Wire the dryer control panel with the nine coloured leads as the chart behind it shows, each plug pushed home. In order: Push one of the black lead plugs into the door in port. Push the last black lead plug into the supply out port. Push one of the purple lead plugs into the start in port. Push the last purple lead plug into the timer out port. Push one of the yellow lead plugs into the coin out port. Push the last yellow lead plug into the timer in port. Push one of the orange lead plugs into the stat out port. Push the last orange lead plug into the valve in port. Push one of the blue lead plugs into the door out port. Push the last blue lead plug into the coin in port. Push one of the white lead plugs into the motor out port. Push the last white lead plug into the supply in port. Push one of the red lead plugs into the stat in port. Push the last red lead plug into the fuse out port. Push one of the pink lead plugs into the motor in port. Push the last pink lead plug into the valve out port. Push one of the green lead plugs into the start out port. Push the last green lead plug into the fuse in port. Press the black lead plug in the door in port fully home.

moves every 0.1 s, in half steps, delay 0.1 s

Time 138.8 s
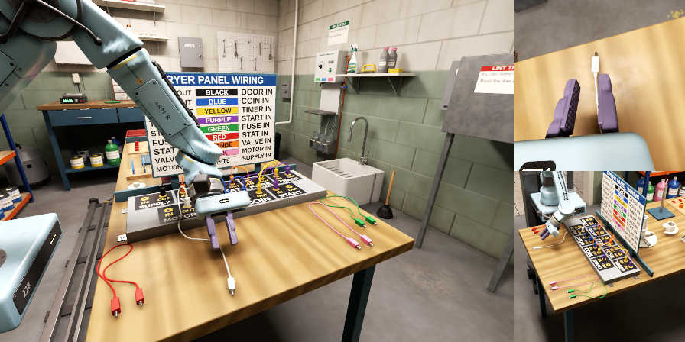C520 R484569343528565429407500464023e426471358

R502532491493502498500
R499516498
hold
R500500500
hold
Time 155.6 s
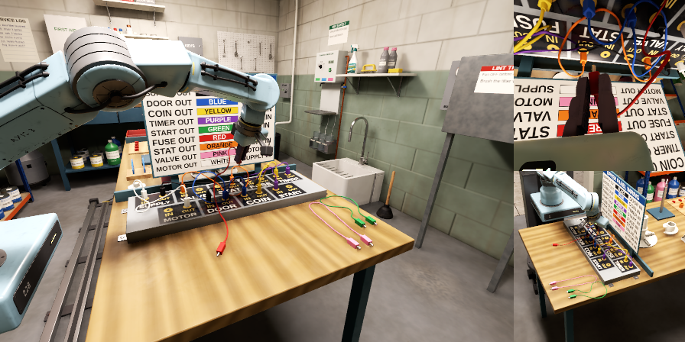C520 R485550422470592525437501422010e442493355

R431540545516498523500
R445548535515498519500
R461556525512498515500
R477554514509500512500
R491548506
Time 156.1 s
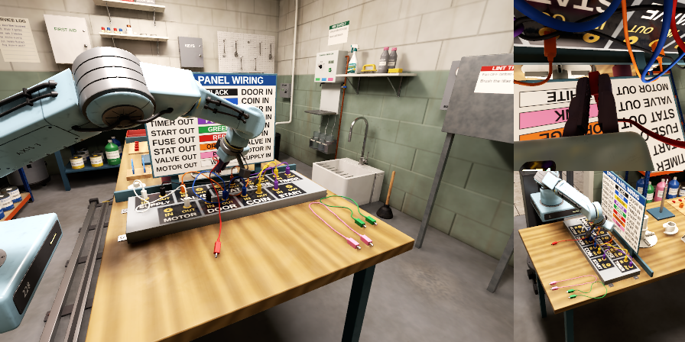C520 R470563432453581537439501421010e446499352

R498536501
R499520498
hold
hold
hold
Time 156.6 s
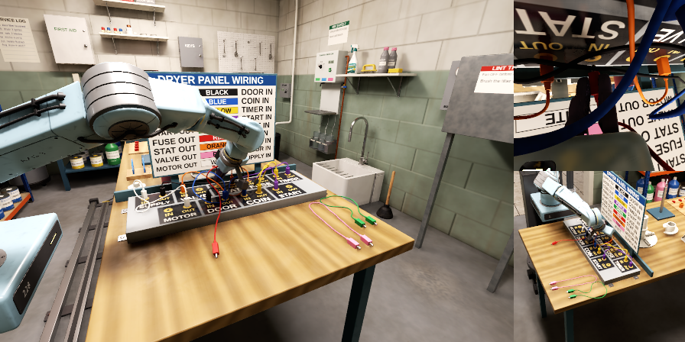C520 R470570432453580538439501421010e448504351

hold
hold
hold
hold
hold
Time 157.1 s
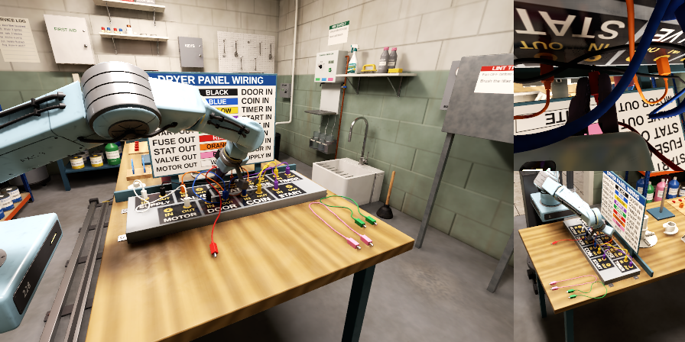C520 R470569432453580538439501421010e448504351

hold
hold
hold
hold
hold
R499506502
